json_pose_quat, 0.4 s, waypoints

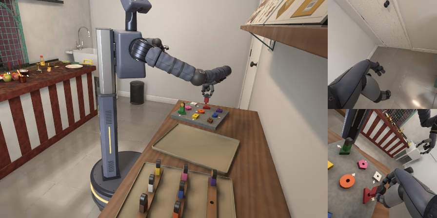R 572 -118 124, 10 8 -99, -64 77 0, 12, tips 16 29 124, 16 66 125, 7 45 63, -10 43 56, -22 42 51. L 418 330 242, 0 0 -100, -92 -38 0, 51, tips 15 -13 124, 24 -79 125, 6 -80 125, -10 -40 66, -21 -39 60. Base. Camera -213 -1350 597, 32 86 -39, 94 -33 5
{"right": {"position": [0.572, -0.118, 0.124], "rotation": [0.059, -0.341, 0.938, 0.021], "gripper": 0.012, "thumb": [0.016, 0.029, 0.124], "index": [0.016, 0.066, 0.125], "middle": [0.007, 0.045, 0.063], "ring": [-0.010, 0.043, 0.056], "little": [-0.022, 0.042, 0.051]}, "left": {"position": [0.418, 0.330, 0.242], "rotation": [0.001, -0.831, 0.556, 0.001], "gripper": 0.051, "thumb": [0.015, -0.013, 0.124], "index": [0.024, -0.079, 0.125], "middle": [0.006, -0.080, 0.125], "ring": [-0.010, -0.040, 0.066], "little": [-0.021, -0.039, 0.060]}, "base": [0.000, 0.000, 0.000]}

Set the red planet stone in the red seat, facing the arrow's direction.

{"right": {"position": [0.579, -0.117, 0.115], "gripper": 0.000, "thumb": [0.018, 0.044, 0.119], "index": [0.017, 0.051, 0.120], "ring": [-0.010, 0.043, 0.055], "little": [-0.021, 0.041, 0.051]}, "left": {"gripper": 0.052, "thumb": [0.015, -0.014, 0.124], "index": [0.024, -0.080, 0.125], "ring": [-0.010, -0.040, 0.065]}}
